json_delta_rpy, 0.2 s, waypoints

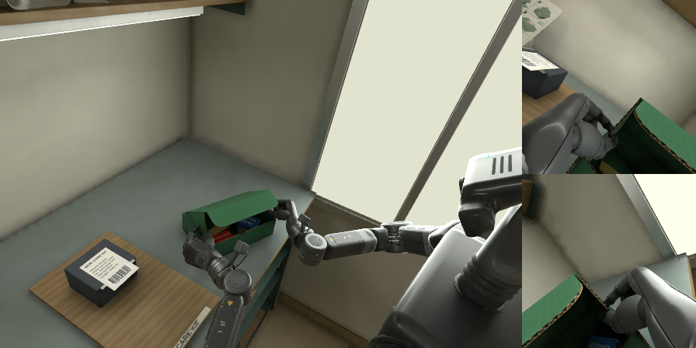R 548 -162 940, 93 31 -21, 35 -92 19, 0, tips 15 37 125, 16 54 126, 7 45 62, -10 43 56, -22 42 51. L 590 68 940, 76 -62 -21, -65 -73 -20, 0, tips 15 -38 124, 16 -55 125, 7 -45 63, -10 -43 56, -22 -42 50. Base. Camera 83 468 1621, 51 -64 -58, -71 -69 14

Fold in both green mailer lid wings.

{"right": {"position": {"x": 0.3, "y": 0.3, "z": -4.2}, "rotation": {"roll": -0.1, "pitch": 0.8, "yaw": 0.7}, "thumb": {"thumb_x": 0.2, "thumb_y": 12.0, "thumb_z": -4.0}, "index": {"index_x": 2.0, "index_y": -14.0, "index_z": -5.0}, "middle": {"middle_x": 0.0, "middle_y": 0.0, "middle_z": -0.1}, "ring": {"ring_x": -0.2, "ring_y": 0.3, "ring_z": -0.3}, "little": {"little_x": 0.9, "little_y": -1.4, "little_z": 0.5}}, "left": {"position": {"x": 0.2, "y": -3.0, "z": -4.6}, "rotation": {"roll": 0.2, "pitch": 0.8, "yaw": -0.8}, "thumb": {"thumb_x": 2.2, "thumb_y": -13.6, "thumb_z": -4.8}, "index": {"index_x": 2.8, "index_y": 14.7, "index_z": -5.8}, "middle": {"middle_x": 0.0, "middle_y": 0.6, "middle_z": 0.1}, "ring": {"ring_x": -0.2, "ring_y": 0.6, "ring_z": 0.3}, "little": {"little_x": 0.9, "little_y": 1.3, "little_z": 1.1}}, "base": {"forward": -0.2, "left": -0.2, "turn_left": 0.0}}
